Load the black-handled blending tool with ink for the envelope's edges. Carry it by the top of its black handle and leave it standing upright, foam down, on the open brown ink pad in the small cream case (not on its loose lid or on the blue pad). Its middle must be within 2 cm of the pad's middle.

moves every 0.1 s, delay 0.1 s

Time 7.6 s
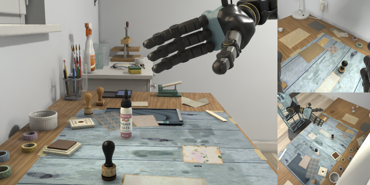C512 R521516398425543449443498582152t500408676i530590678m500590678r470590678e609377446

hold
R498507503500501499500t500503500i500497500m500497500r500497500
R493518508501504498500t500507500i500493500m500493500r500493500
R488530513502507496500t500510500i500490500m500490500r500490500
R485538515503511493500t500511500i500489500m500489500r500489500
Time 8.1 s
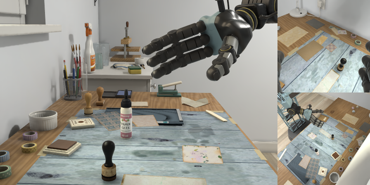C512 R519521400424544452446499584149t500412677i530585679m500585679r470585679e607379447

R483541516503513491500t500509499i500489499m500489499r500489499
R482542514504515491500t500508499i500489499m500489499r500489499e468519491
R478541511504515491500t500506499i500490499m500490499r500490499
R475540507504514491500t500506500i500495500m500495500r500495500
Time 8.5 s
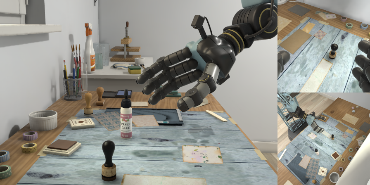C512 R512538406423555467461501592124t500423676i530571678m500571678r470571678e595388447

R474533502504511493500t500507500i500495500m500495500r500495500
R477526498503508495500t500506500i500499500m500499500r500499500
R485515497502505497500t500504502i500493501m500493501r500493501
Rt500499499i500499500m500499500r500499500e493502493
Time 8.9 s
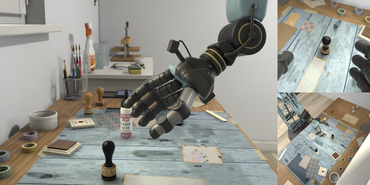C512 R503551407424562479474501597113t500430676i530566678m500566678r470566678e582396440

R499500500t500501499i500499500m500499500r500499500
Rt500502499i500499500m500499500r500499500
Rt500513501i500494501m500494501r500494501
R498501500t500502500i500498500m500498500r500498500
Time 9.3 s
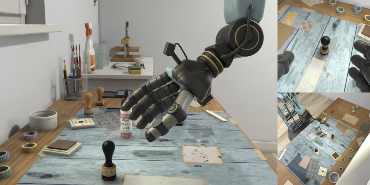C512 R502551407425563480475500597109t500431676i530564678m500564678r470564678e580396438

R491506499t500504500i500496500m500496500r500496500
R482512497t500503499i500494499m500494499r500494499
R475518494t500508500i500491500m500491500r500491500e482520497
R473519494t500510500i500489500m500489500r500489500e481522496
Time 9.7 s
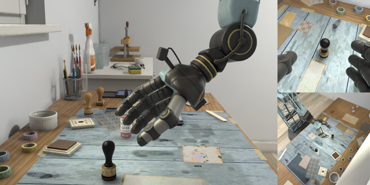C512 R497555406425563480475500597097t500437676i530558678m500558678r470558678e577399437

R474519494t500510500i500488500m500488500r500488500e482522496
R477518494t500508500i500488500m500488500r500488500e484520495
R482514495t500507500i500488500m500488500r500488500e488516497
R488510497t500508500i500488500m500488500r500488500
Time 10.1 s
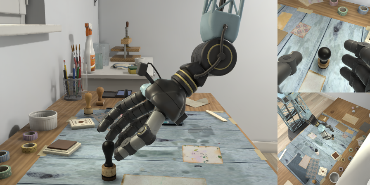C512 R487562404425563480475500597074t500447676i530544678m500544678r470544678e570408436

R493504499t500510500i500495500m500495500r500495500
Rt500511500i500495500m500495500r500495500
R500500500t500512500i500497500m500497500r500497500
Rt500503499i500496499m500496499r500496499
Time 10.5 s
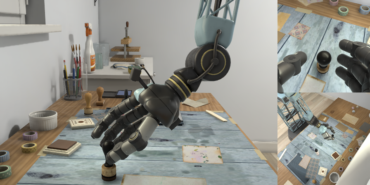C512 R484564404425563480475500597056t500457676i530536678m500536678r470536678e568411436

Rt500501500i500499500m500499500r500499500
Rt500502500i500499500m500499500r500499500
Rt500506500i500496500m500496500r500496500
Rt500510500i500492500m500492500r500492500
Rt500511500i500490500m500490500r500490500
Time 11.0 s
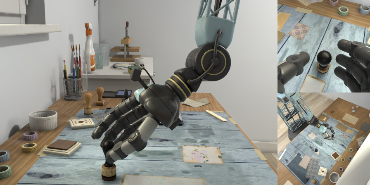C512 R484564403425563480475500597048t500462676i530533678m500533678r470533678e568411436

Rt500512500i500489500m500489500r500489500
Rt500512500i500490500m500490500r500490500
Rt500505500i500495500m500495500r500495500
Rt500501500i500499500m500499500r500499500
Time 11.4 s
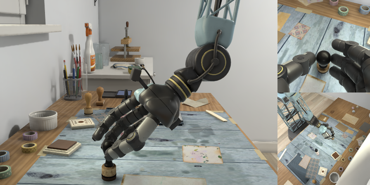C512 R484564403425563481475500597024t500474676i530521678m500522678r470521678e568411436

Rt500503499m500497499
Rt500506497i500499499m500496498r500499499
hold
R499493501t500507498i500497499m500494498r500497499
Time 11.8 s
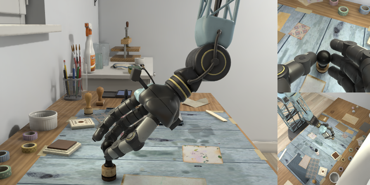C512 R484564403425563481475500597023t500476676i530520678m500522678r470520678e568411436

R498483502t500505499
R493471508500502500500
R486464516500504500500e518474499
R478465525500505500500e517477499
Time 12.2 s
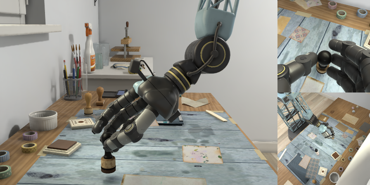C512 R483558405424563481476500597022t500477675i530517677m500522678r470517677e571406435

R471471532500506500500e509482492
R466479536500507500500e503490492
R464486538500508500500e497497489
R464492540500509500500
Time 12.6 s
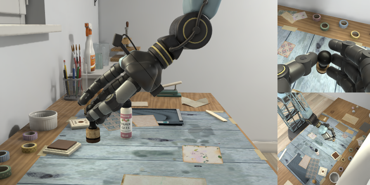C512 R472546417423563487484500599022t500477675i530517677m500522678r470517677e575398433

R464497540501509500500e487509488
R465505539501508500500e483515491
R466511537501507500500e483522498
R474518530501505500500e485526504
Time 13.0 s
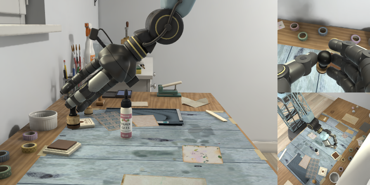C512 R458545433422563496495500600022t500477675i530517677m500522678r470517677e571402430

R483521521500503501500
R492517510
R497509504
R500502500501501500500
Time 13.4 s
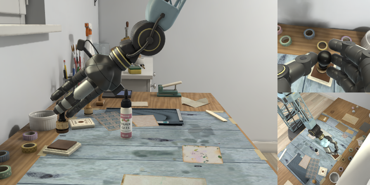C512 R450552442422563499500501600022t500477675i530517677m500523678r470517677e566412434

hold
hold
R500506500
R500512500t500502499m500494498
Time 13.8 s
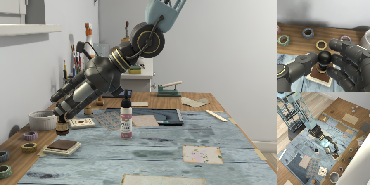C512 R450552443422563500500500600022t500477675i530517677m500523678r470517677e566412432

R500516499t500502500i500501501m500495499r500501501
R500514500t500501500
R501511500
R501507500
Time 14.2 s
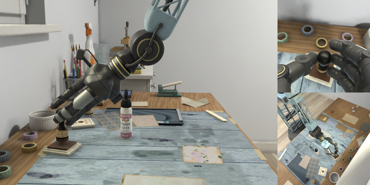C512 R450558442422563500500500600023t500476676i530518678m500522678r470518678e563416432

R500504500
Rt500501500
hold
hold
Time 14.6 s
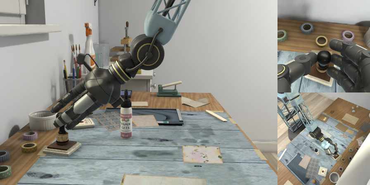C512 R450560443422563500500500600022t500476676i530518678m500522678r470518678e562417432

Rm500497499
Rt500501500m500499500
Rt500500499m500501500
Rt500499500i500501500r500501500
Ri500502500m500501500r500502500
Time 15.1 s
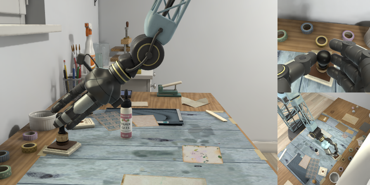C512 R450560442422563500500500600023t500475676i530518678m500522679r470518678e562417432

Rt500498500m500501500
Rt500496500i500504500m500503500r500504500
Rt500493500i500509500m500506500r500509500
Rt500491500i500512500m500509500r500512500
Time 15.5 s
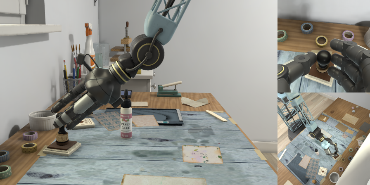C512 R450560442422563500500500600027t500474676i530520678m500524679r470520678e562417432

Rt500492499i500511500m500508499r500511500
hold
hold
R502499500t500499500
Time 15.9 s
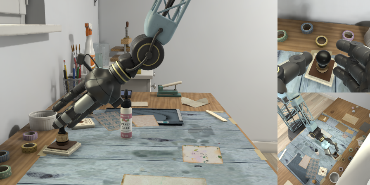C512 R450560442422563500500500600044t500465676i530532678m500532678r470532678e562417432

R508493500e506492505
R516485500e512482505
R524474501e517471502
R529467500
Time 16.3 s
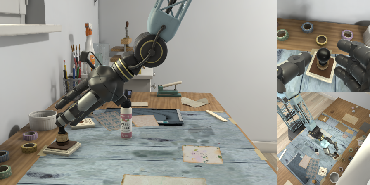C512 R453557443422563501501500600046t500464676i530533678m500533678r470533678e565414433

R529461500
R528459500
R524463500e529466501
R518469500e525473503
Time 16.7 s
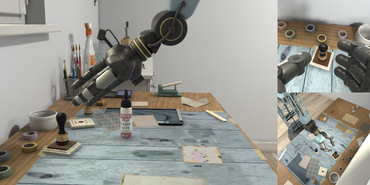C512 R464543442422562501501500600046t500464676i530533678m500533678r470533678e574399431

R510482501e515485503
Re506494502
R500501499
hold
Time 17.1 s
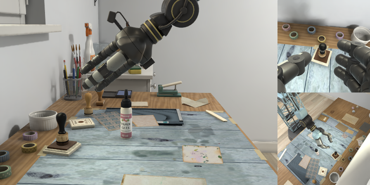C512 R469534443422563501501500600046t500464676i530533678m500533678r470533678e581391431

hold
hold
R500500500
hold
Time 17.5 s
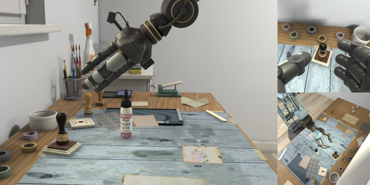C512 R469534442422563500500500600046t500464676i530533678m500533678r470533678e581391431

hold
hold
hold
hold
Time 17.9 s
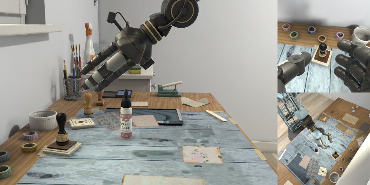C512 R469534442422563500500500600046t500464676i530533678m500533678r470533678e581391431

hold
hold
hold
hold
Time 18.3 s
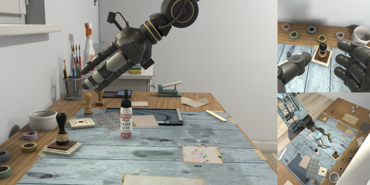C512 R469534442422563500500500600046t500464676i530533678m500533678r470533678e581391431

done
